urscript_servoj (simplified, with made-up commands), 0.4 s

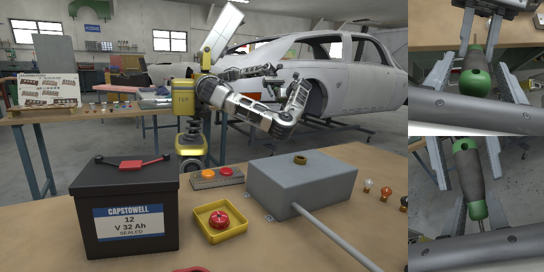R joints 66 38 -53 102 -67 59 -39, 449 0 241, 0 91 -41, 100 0 0, 28. L joints 96 46 -83 101 -51 56 -41, 447 32 260, 1 -80 -59, -100 -1 -1, 60. Torso joints 476. Base. Camera -78 -1085 426, 10 94 -34, 99 -10 2
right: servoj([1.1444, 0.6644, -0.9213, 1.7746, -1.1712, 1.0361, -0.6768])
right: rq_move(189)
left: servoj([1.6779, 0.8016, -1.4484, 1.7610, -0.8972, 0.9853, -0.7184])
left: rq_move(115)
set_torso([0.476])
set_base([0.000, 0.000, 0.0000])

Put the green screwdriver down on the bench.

right: servoj([1.1457, 0.6753, -0.9212, 1.7744, -1.1730, 1.0414, -0.6748])
right: rq_move(211)
left: servoj([1.7109, 0.9071, -1.3966, 1.7528, -0.8458, 1.0904, -0.7349])
set_base([0.000, 0.000, -0.0001])
